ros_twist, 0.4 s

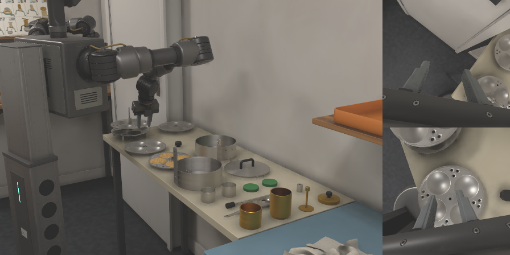R 404 -50 918, 17 37 -91, 91 -41 0, 36. L 539 394 1078, 42 6 -91, 14 -99 0, 60. Base. Camera -838 -1536 1455, 69 67 -28, 69 -72 -1

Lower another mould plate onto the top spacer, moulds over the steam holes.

right_twist: {linear: {x: -0.008, y: -0.024, z: -0.062}, angular: {x: -0.02, y: 0.02, z: 0.06}}
right_gripper: {position: 0.036}
left_twist: {linear: {x: 0.000, y: 0.000, z: 0.000}, angular: {x: 0.00, y: 0.00, z: 0.00}}
left_gripper: {position: 0.060}
cmd_vel: {linear: {x: 0.000, y: 0.000}, angular: {z: 0.000}}
